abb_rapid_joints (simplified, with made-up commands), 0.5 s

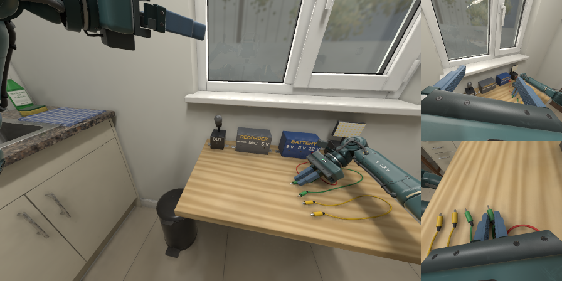R joints 56 50 -42 55 -71 99 -93, 520 -344 15, -5 75 -66, 100 7 0, 13. L joints 91 36 -36 117 -112 69 25, 446 54 468, 70 -71 -11, -72 -68 -18, 110. Torso joints 252. Base. Camera 119 -2 425, 87 -2 -50, -2 -100 0
T_ROB_R: MoveAbsJ [56.4,49.6,-42.1,54.5,-70.6,99.4,-93.2], v10, fine, tool0;
T_ROB_R: g_MoveTo 13.2;
T_ROB_L: MoveAbsJ [91.1,36.2,-36.0,117.3,-111.6,69.1,24.9], v10, fine, tool0;
T_ROB_L: g_MoveTo 110.0;
Set_torso [252.1];
Set_base [0.0,0.0,0.0];

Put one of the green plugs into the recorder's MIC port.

T_ROB_R: MoveAbsJ [57.3,50.5,-41.7,57.3,-70.3,99.2,-89.7], v30, fine, tool0;
T_ROB_R: g_MoveTo 0.0;
T_ROB_L: MoveAbsJ [91.1,36.2,-35.9,117.4,-111.6,69.2,24.9], v10, fine, tool0;
